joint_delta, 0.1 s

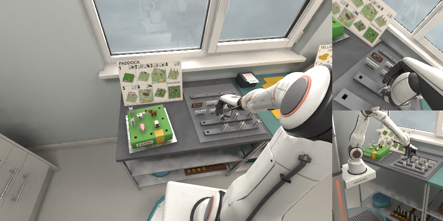R joints 20 13 123 53 28 -96, 591 -86 76, 0 0 -100, 96 29 0, 20, tips 22 44 177, 34 85 178, 9 85 178, -14 57 94, -30 55 84. Torso joints 501. Base. Camera 18 167 744, 64 9 -76, 14 -99 0

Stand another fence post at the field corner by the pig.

R500500500500500500492t499504500i500495500m500494500r500500500l500500499 B500500500
